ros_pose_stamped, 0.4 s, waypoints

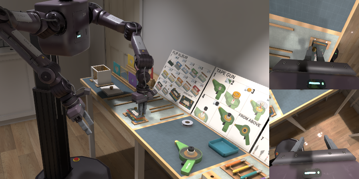R 372 -433 145, 47 17 -87, 35 -94 0, 71. L 491 -44 47, 0 -1 -100, -59 -81 1, 14. Camera 899 -1435 771, -29 88 -38, 95 31 0
right_pose: {position: {x: 0.3718, y: -0.4331, z: 0.1449}, orientation: {x: -0.951, y: -0.170, z: -0.253, w: 0.046}}
right_gripper: {position: 0.0712}
left_pose: {position: {x: 0.4909, y: -0.0438, z: 0.0469}, orientation: {x: 0.950, y: -0.311, z: 0.000, w: 0.003}}
left_gripper: {position: 0.0143}

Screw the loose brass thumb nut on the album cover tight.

right_pose: {position: {x: 0.3716, y: -0.4333, z: 0.1448}, orientation: {x: -0.951, y: -0.170, z: -0.253, w: 0.046}}
left_pose: {position: {x: 0.4916, y: -0.0431, z: 0.0470}, orientation: {x: 0.787, y: -0.617, z: 0.000, w: 0.001}}
left_gripper: {position: 0.0093}
